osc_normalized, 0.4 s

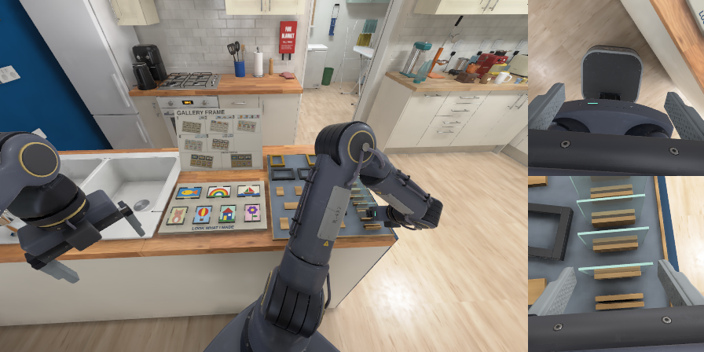R -9 -660 60, 39 -42 -82, -74 -67 0, 90. L 377 -6 281, 0 0 -100, 0 -100 0, 110. Base. Head -50 42. Camera 25 -66 646, 48 -57 -67, -77 -64 0

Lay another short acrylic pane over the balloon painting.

[0.000, 0.000, 0.000, 0.000, 0.000, 0.000, -0.24, 0.000, 0.000, 0.000, 0.000, 0.000, 0.000, -1.00, 0.000, 0.000, 0.000, 0.000, 0.000]
